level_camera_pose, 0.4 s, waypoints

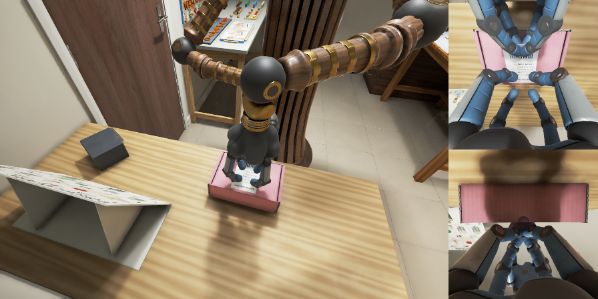R 89 497 433, -27 40 -88, 59 -65 -48, 2, tips 0 -11 177, 11 0 178, 0 11 178, -11 0 178. L 69 470 354, 0 100 1, 88 0 48, 40, tips 0 30 179, 29 0 179, 0 -29 179, -30 0 179. Base. Camera 1396, 0 73 69, 100 0 0
R522624358473540412559435452002t500500500i500500500m500500500r500500500 L517617338500600501588500548040t500500500i500500500m500500500r500500500 B500500500

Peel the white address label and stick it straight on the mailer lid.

R522625358473540412559435452000t500506497i487501492m500486492r514500492 L517626340500600500588500548040t500499500
